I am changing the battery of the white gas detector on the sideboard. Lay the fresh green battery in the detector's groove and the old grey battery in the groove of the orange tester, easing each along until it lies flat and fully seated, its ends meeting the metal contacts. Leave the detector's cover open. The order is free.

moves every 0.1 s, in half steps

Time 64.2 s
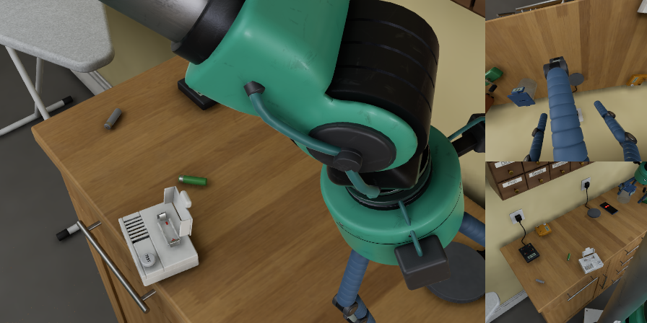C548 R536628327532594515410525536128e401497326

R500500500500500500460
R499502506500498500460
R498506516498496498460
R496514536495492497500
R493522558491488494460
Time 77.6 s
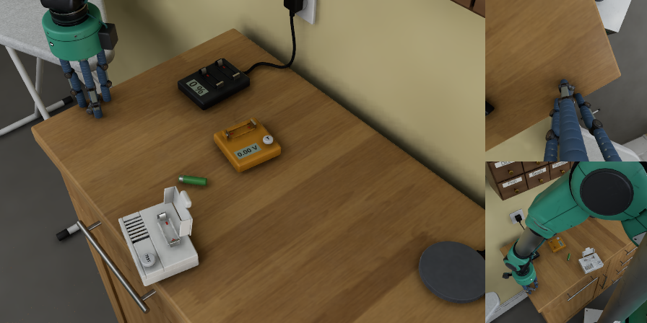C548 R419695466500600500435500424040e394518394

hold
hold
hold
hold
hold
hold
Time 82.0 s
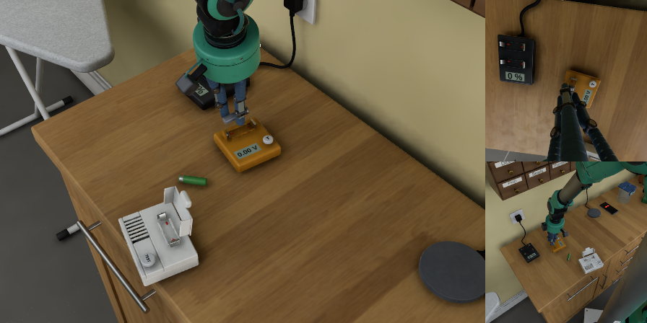C548 R488681442500598518600501498021e422515373

R511516496485496542500
R509514496488496536500
R506512499490498526500
R502512500495498515500
R500514502
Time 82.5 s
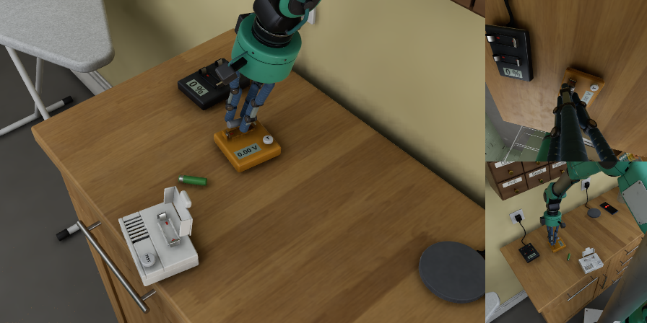C548 R490685442472596507596528499021e438525381

R500512502
R500508502
R502504502
R503500503500500498500
R503500503504500493500
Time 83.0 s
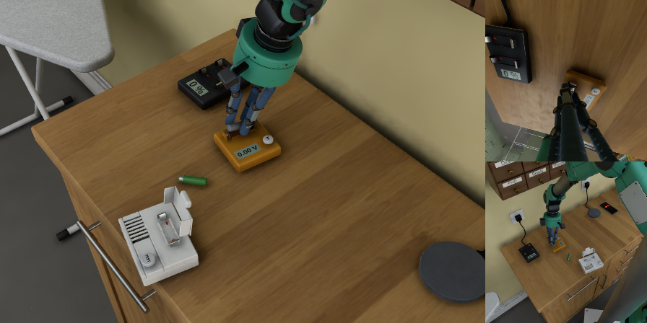C548 R491687442472596508596528499021e439526382

R502500500507500487500
R500502498510502484500
R498506498510500482500
R498506500510500482500
R498504500510500484510
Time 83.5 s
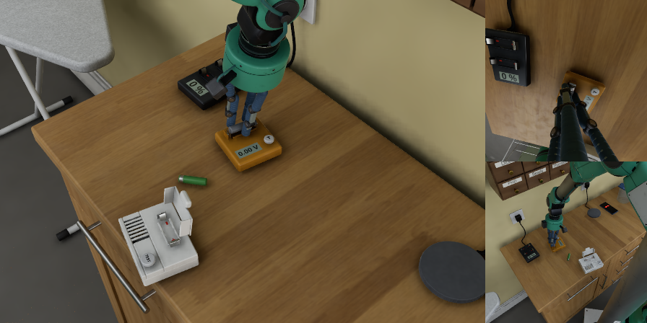C548 R491688443485598515599515501021e433522378

R498504500506500491507
hold
hold
R500500498
R500492498
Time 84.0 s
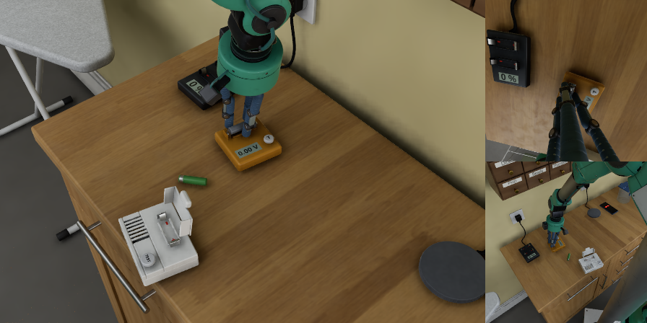C548 R491688442489598518599510501028e431521376

R501484496
R502482490
R503486488500500500472
R502492490
R501496496
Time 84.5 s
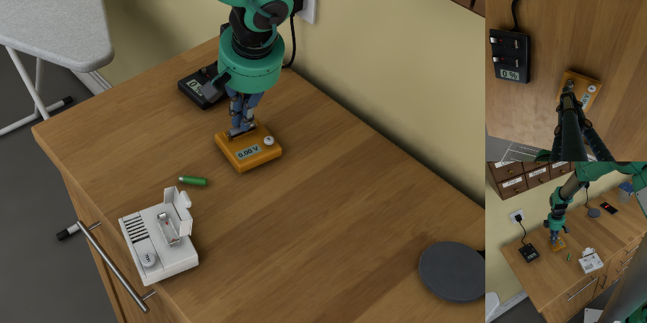C548 R491685440489598518599511501002e430519374

hold
hold
R500504500
R500510500
R500516500
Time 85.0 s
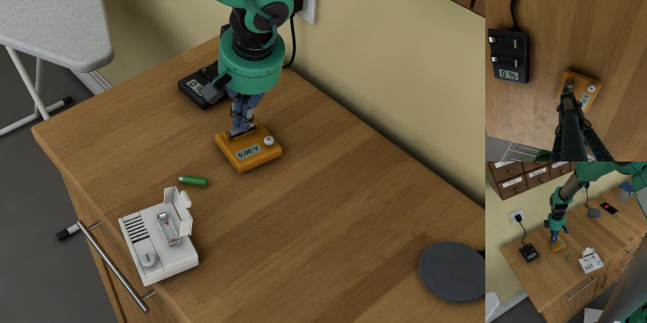C548 R491686440489598518599511501002e430519375

R500514500
R500514498
R500514498
hold
R500514498498500500500
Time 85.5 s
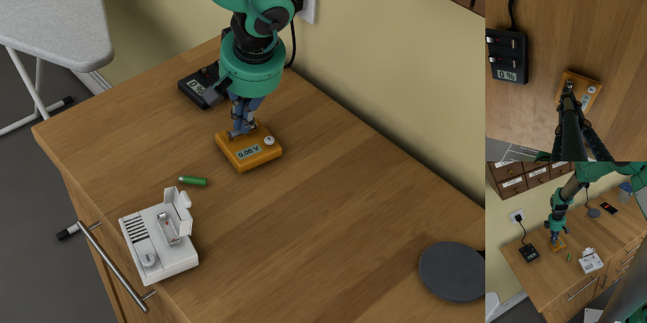C548 R492687440489598519599511501002e431520375

hold
hold
R498500500
R500490498
R500488498
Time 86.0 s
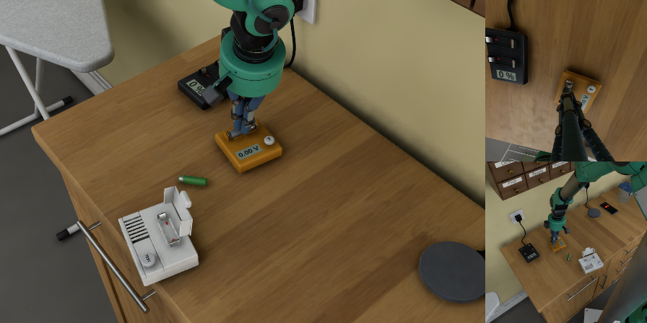C548 R492686440490598518599510501002e430520375

hold
hold
R500500500500502500500
R500504498
R500508498
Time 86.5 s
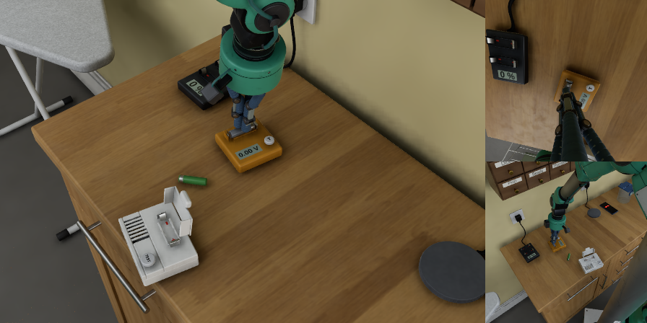C548 R492686440490598518599510500002e430519374

R500512500
R500510500
R500510500
R500512498
hold
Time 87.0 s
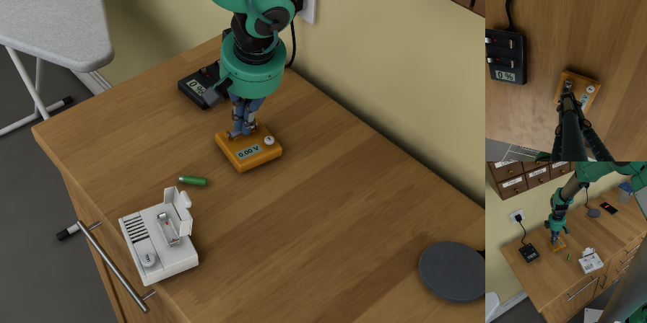C548 R492687440490598518599510500002e431520375

R500512498
hold
hold
R498512500
hold
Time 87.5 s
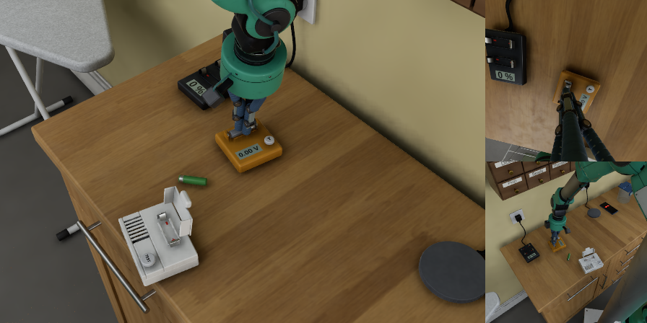C548 R492687440490598518599510500002e431520375

R498512502
R497514503
hold
hold
hold
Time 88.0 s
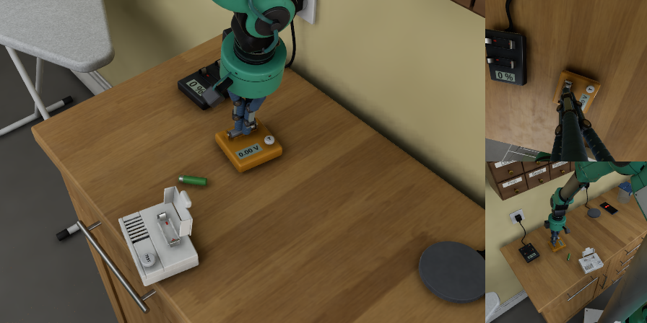C548 R492687440490598518599510500002e431520375

R496502501502502492500
R494490499503504484500
R492476488506514473500
R495466474510524463500
R496470464513532462500
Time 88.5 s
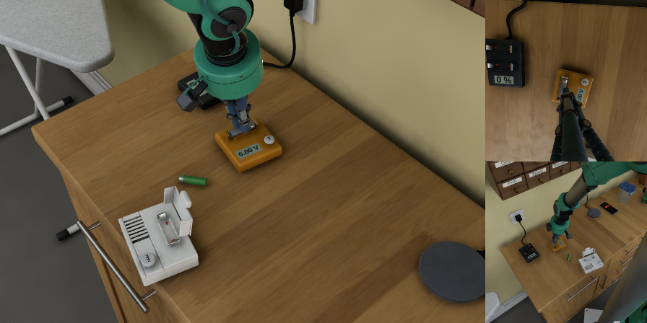C548 R491682437513596523599489488002e420514369

R494484462513534468500
R497498469511528480500
R497500479509520488500
hold
hold
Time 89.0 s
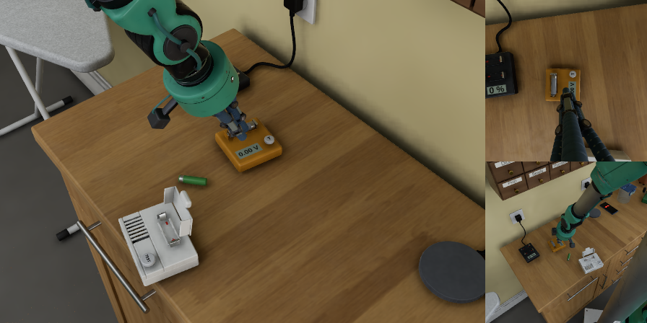C548 R490681431531591527592478469002e412509364

hold
hold
hold
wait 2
R503508503
R509518506500502500500
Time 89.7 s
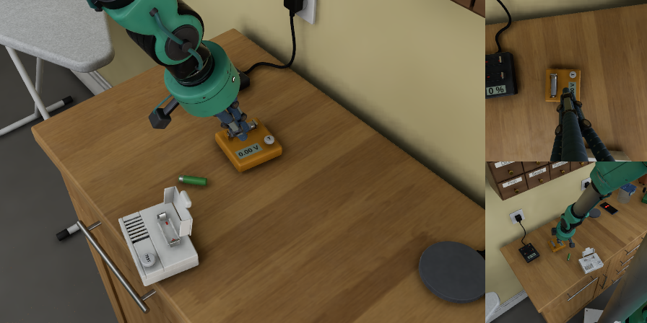C548 R491682431531591526593478469002e412509365

R514530509
R512534511
R507532508
R503522505
R505510503
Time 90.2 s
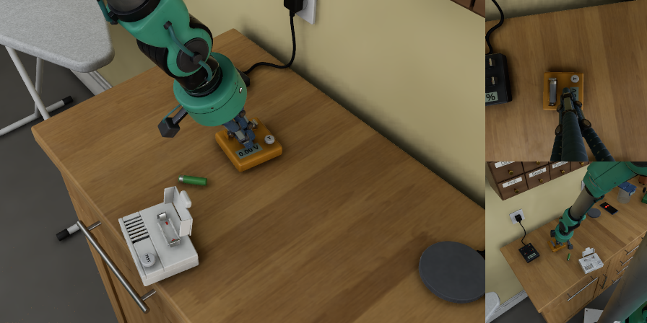C548 R493689433531591526592478468002e418513370

R511508506
R519508515
R526508520
R532506523
R535506526
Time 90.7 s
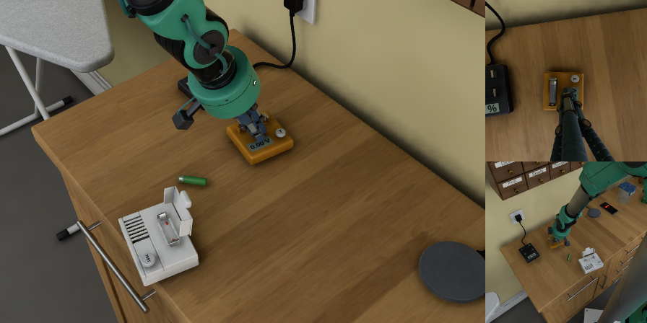C548 R499689438530592526592478468002e421515372

R535506526
R535506526
R533506526
R534506524
R535506526
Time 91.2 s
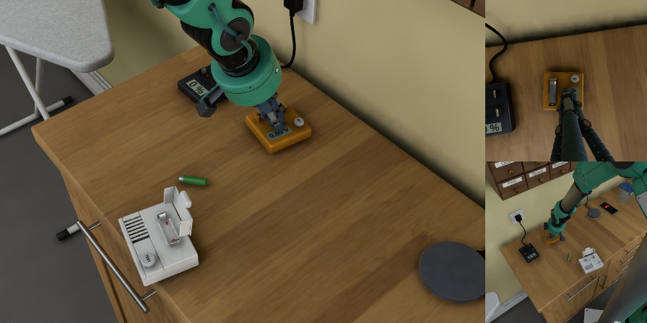C548 R508689445530592526592478468002e426519376

R535506526
R535506526
R533508526
R533506526
R533506526
